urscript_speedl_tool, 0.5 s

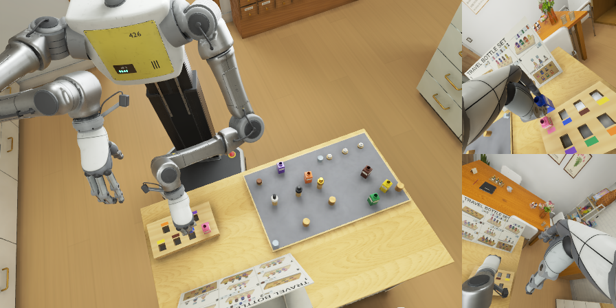R -376 706 369, 0 100 0, 5 0 -100, 104, tips 9 -10 133, 25 112 135, 7 113 135, -11 113 131. L -300 1088 359, 0 100 0, -32 0 95, 11, tips 15 -32 134, 17 -68 135, 7 -49 68, -11 -46 60. Base. Camera 1253, -11 86 50, 99 13 0

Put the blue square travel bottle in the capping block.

speedl(in_tool([0.001, 0.000, 0.000, 0.00, 0.00, 0.00]), a=5) # right
rq_move(0) # right
set_thumb([0.000, 0.000, 0.000]) # right
set_index([0.000, 0.000, 0.000]) # right
set_middle([0.000, 0.000, 0.000]) # right
set_ring([0.000, 0.000, 0.000]) # right
speedl(in_tool([0.008, 0.008, 0.123, 0.00, 0.00, -0.02]), a=5) # left
rq_move(255) # left
set_thumb([0.000, 0.000, 0.000]) # left
set_index([0.000, 0.000, 0.000]) # left
set_middle([0.000, 0.000, 0.000]) # left
set_ring([0.000, 0.000, 0.000]) # left
set_base([0.000, 0.000, 0.000])
